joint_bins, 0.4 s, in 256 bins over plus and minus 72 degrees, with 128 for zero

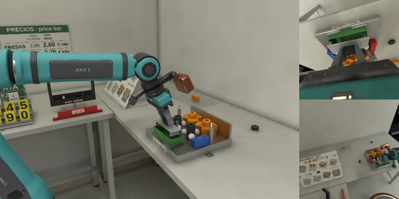R joints -15 -26 120 3 63 -8, 461 119 110, 35 14 -93, -37 93 0, 35. Camera 341 -631 446, 7 94 -32, 100 -9 -3

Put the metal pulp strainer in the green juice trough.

128 128 129 128 127 128 1
